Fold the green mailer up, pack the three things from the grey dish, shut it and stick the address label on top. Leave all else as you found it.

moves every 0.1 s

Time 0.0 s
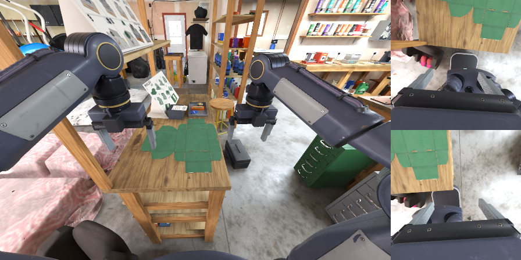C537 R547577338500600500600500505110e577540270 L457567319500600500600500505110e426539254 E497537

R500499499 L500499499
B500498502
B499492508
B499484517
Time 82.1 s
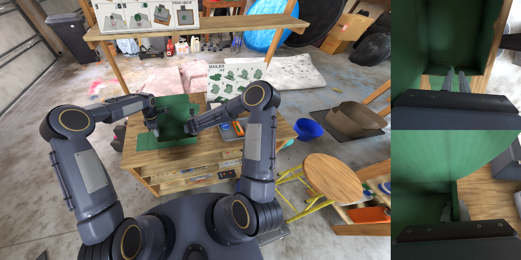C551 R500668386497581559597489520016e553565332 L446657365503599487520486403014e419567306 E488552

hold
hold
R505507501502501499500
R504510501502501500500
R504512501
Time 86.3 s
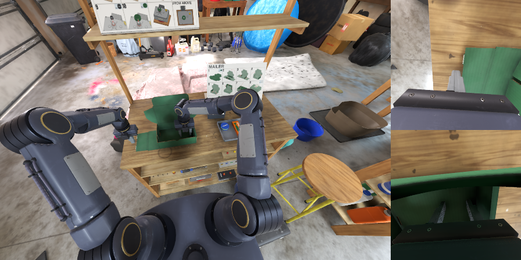C551 R487670375500600501598500519050e548578340 L408668359500600500598500519000e412561298 E488552

hold
L502503500
L504507500500499500500
L503507500
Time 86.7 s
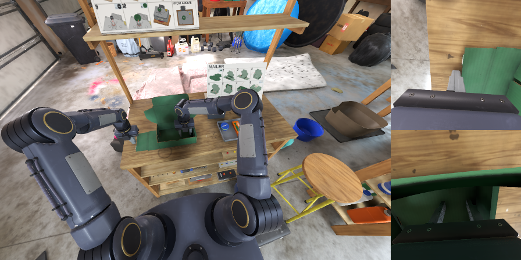C551 R487670375500600501598500519050e548578340 L409670359500600500598500519000e412562298 E488552

L503504501
L505502501
L507500501
L505498501
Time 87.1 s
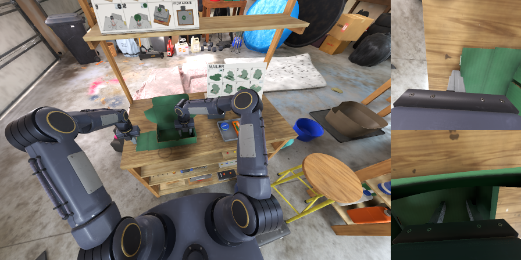C551 R487670375500600501598500519050e549578340 L410670360499600500598501520000e413562299 E488552

L504495501
R500515499 L504489501
L505484501
L507479501
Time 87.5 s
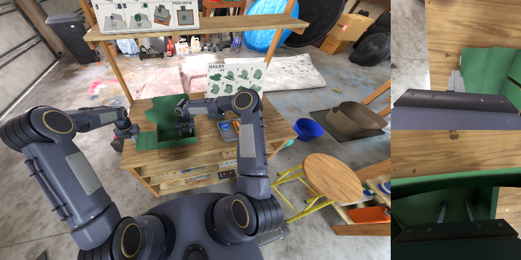C551 R487670375500600501598500519050e549578340 L411666360499600500598501520000e413560298 E488552

L508475501
L511473502
L514471503
L517472503
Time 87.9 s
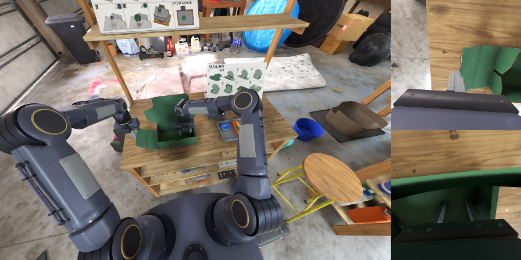C551 R487670375500600501598500519050e548578341 L415654361500600500598500520000e416556294 E488552

L519475503
L521478504e505493495
L523479504
L523483504
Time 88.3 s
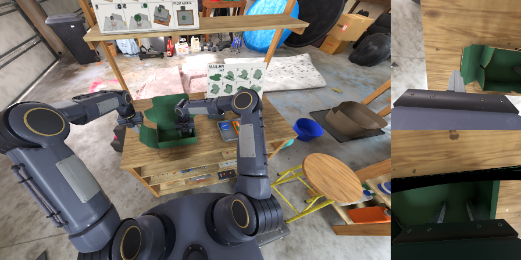C551 R487670375500600501598500519050e548578341 L423645362500600500598500520000e419552292 E488552

L521485504500500499500
L505489501501500493500
L486495497503500487500
L472506495504500484500
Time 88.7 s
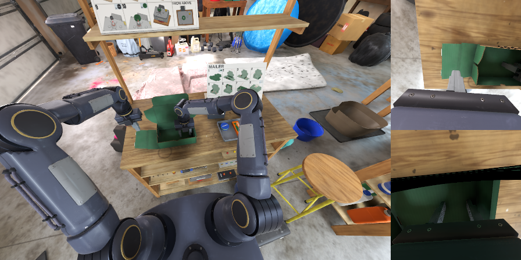C551 R486670375500600501598500519050e548578340 L422642362512599503597488519000e416552290 E488552

L467518494503500483500
L469530494503500483500
L474534495503500485500
L486523497502500491500
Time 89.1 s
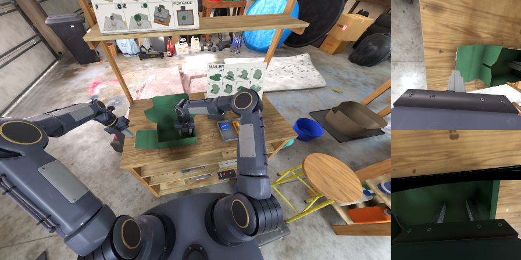C551 R487670375500600501598500519050e549578340 L411654360534594507592465518000e402560288 E488552

L496507499
hold
L501500500500500500500
L500500500
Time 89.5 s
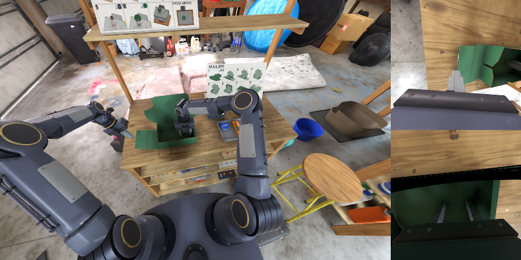C551 R487670375500600501598500519050e548578341 L410654360535593507592464518000e400562288 E488552

L500503500
L498522500500500499500
L498539500
L506530501500500499500
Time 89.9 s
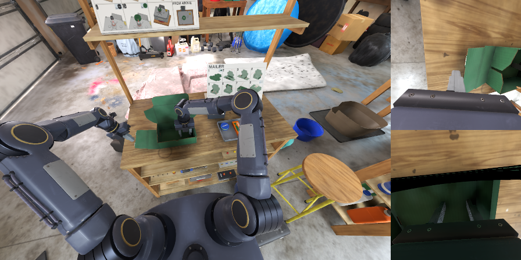C551 R487670375500600501598500519050e549578340 L410665360536593507591463518000e398566291 E488552

L516507503
L518488503
L514479502
L516477502
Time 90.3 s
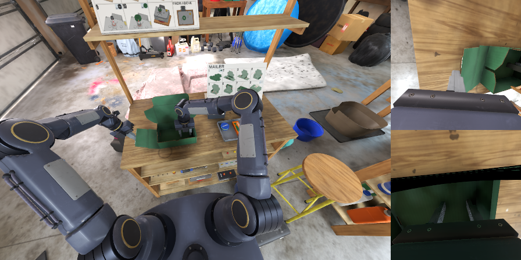C551 R487670375500600501598500519050e549578341 L416660361536593507591463518000e401564291 E488552

L518478503
L519480503
L519480504
L520483504500500501500
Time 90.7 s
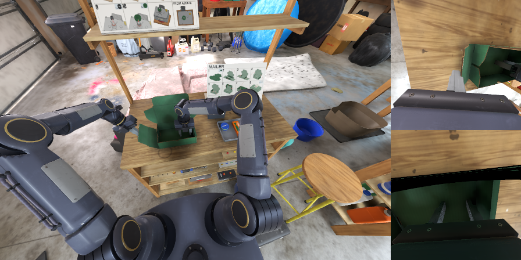C551 R487670375500600501598500519050e548578341 L423651362536593507591463518000e404560290 E488552

L520484504500500503500
L521486504498500508500
L521488504497500513500
L521490504497500516500
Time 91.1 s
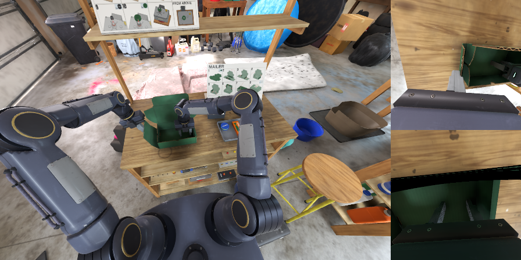C551 R487670375500600501598500519050e548578341 L432645364523597505595477519000e413555291 E488552

L522492504497500516500
L522494504497500516500
L521496504497500515500
L514498503498500510500
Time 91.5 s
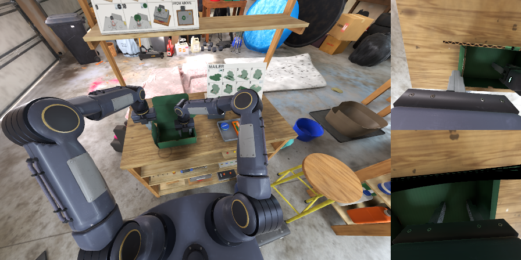C551 R486670375500600501598500519050e548578340 L441643366501600500598499519000e426552295 E488552

hold
hold
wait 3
L501501500
hold
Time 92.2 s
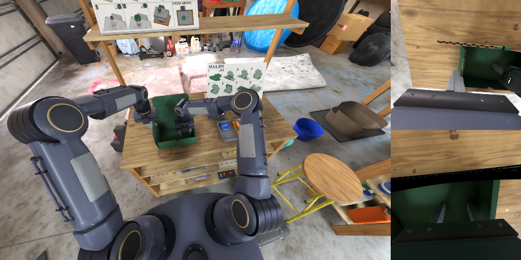C551 R487670375500600501598500519050e548578340 L441643366500600500598500520000e428552296 E488552

L500501500
L500501500
hold
hold
Le493504501
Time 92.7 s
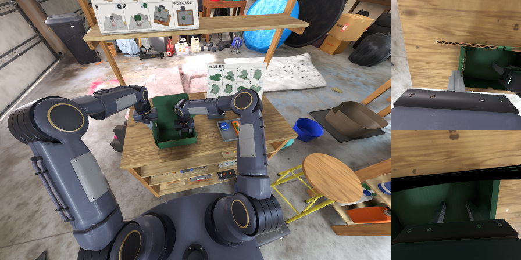C551 R487670375500600501598500519050e548578340 L441643366500600500598500520000e428552296 E488552

Le484507501
Le480509502
Le480511502
Le480512502
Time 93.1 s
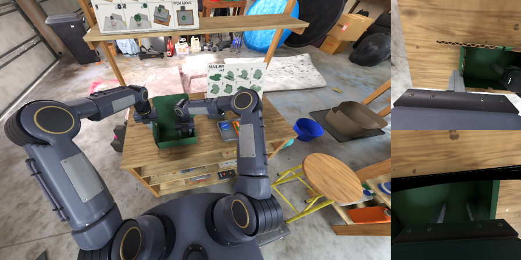C551 R487670375500600501598500519050e548578340 L441643366499600500598500520000e420555297 E488552

Le480513502
Le479514503
Le480516503
Le481517503
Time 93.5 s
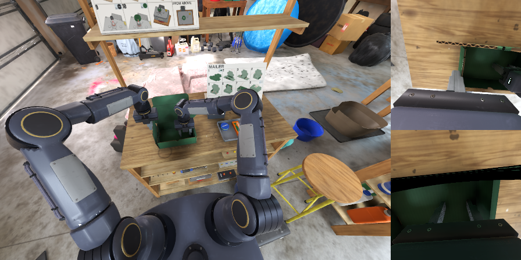C551 R487670375500600501598500519050e548578340 L441643366499600500598500520000e412561297 E488552

Le482518504
hold
hold
hold
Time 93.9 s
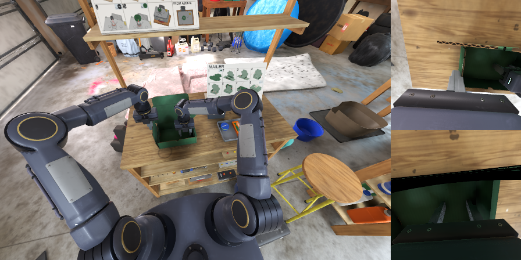C551 R487670375500600501598500519050e548578340 L441643366500600500598500520000e407566298 E488552

L508501502500500500540e501504504
L514502503500500499540
L514504502500500499540
L510506501500500500540
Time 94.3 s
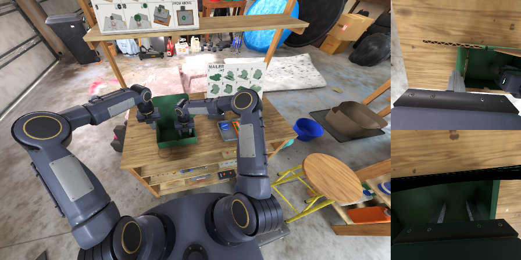C551 R487670375500600501598500519050e548578340 L445644367500600500598500520006e408567300 E488552

L509508501500501500540
L510510501500501500540
L508513501500500500539
L504517501500500500521
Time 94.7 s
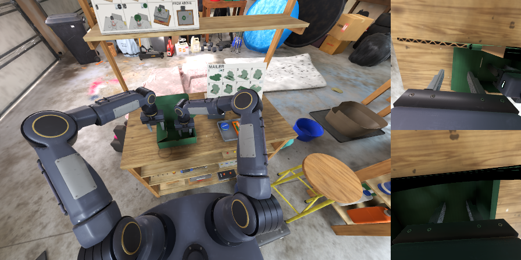C551 R487670375500600501598500519050e548578340 L448648367500600500598500519063e410569303 E488552

L502519500
L502520500500500500480
L503522500
L504522500499500500475
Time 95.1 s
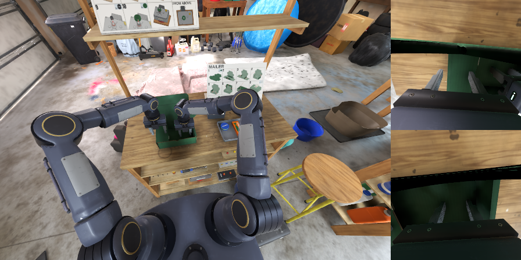C551 R486670375500600501598500519050e548578340 L449657368500600501598500519055e410572305 E488552

L502521500
L500520500500500500493
L497518499e496511504
L498517499
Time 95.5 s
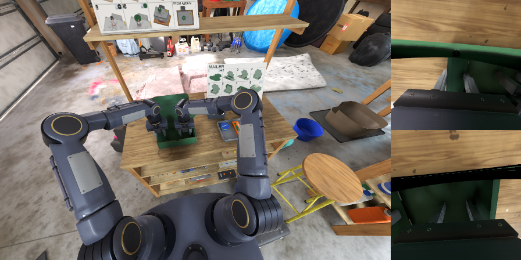C551 R487670375500600501598500519050e548578341 L449664368500600500598500519038e410576308 E488552

L498513500
L498507500
hold
hold
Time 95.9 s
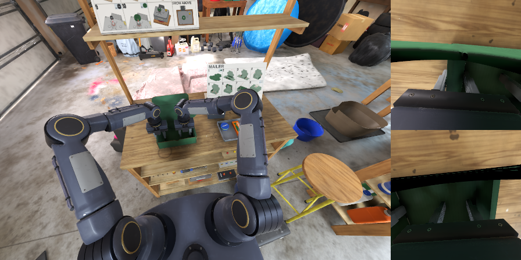C551 R486670375500600501598500519050e548578340 L449668368500600500598500519038e409578308 E488552

hold
L498500503507500502491
L496499507514500503484
L495497508517500503500
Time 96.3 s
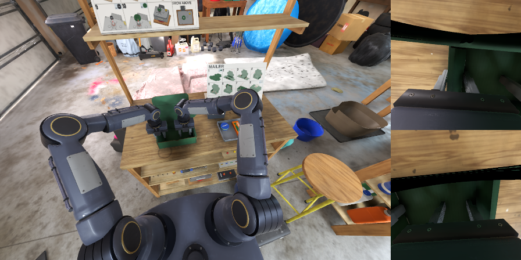C551 R486670375500600501598500519050e548578340 L448668369498599510598500519038e409575306 E488552

L494497508517500503477
L494497508517500504500
L492498509517500504500
L494498511517500504500e506488494
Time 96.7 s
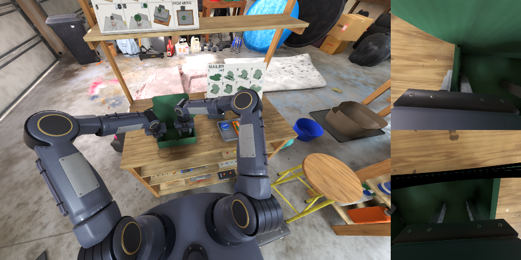C551 R486670375500600501598500518050e548578341 L446667372494594533598500519016e410568302 E488552

L495498511517500504500e507490497
L496498510517500504500e509492499
L496499509516499504500
L498503506510499502500
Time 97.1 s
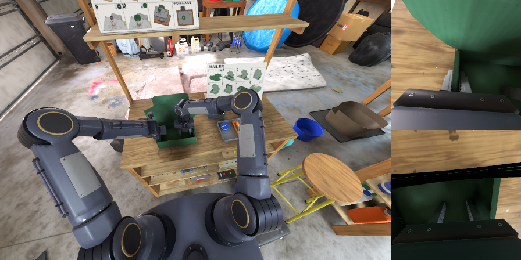C551 R486670375500600501598500518050e548578340 L445666376489583555598500519015e413564301 E488552

L498507503504500501500
L499509500
L498509499
L498509499500499502500
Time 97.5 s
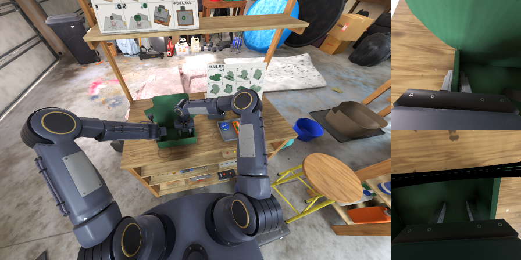C551 R486670375500600501598500518050e548578341 L445667377490581558598499519015e413565302 E488552

L497509499500499503500
L496508499500499503500
L496508499500499504500
L495508499500499504500
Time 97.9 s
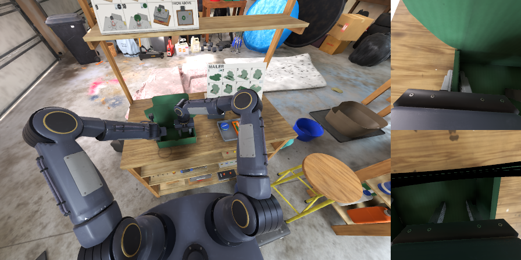C551 R486670375500600501598500518050e548578341 L445667377488581557598502518016e413565303 E488552

L495508499500499504500
L494508499500499505500
L493509499500498505500
L493509499500498505500
